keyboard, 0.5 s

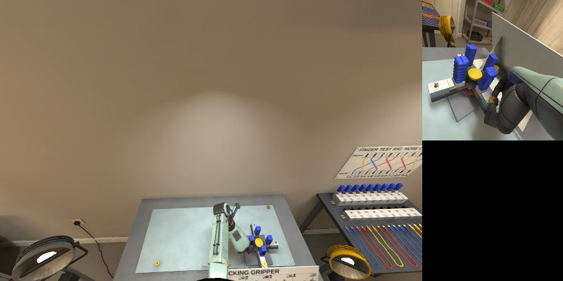R 169 963 334, 14 99 10, 55 0 -83, 8, tips 22 36 129, 24 73 131, 8 53 78, -14 50 69. Base. Camera 1071, 0 60 80, 100 0 0

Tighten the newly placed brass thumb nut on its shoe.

> e14 x8 thumb 1 4 -2 index 1 -4 -3 ring 0 1 -1
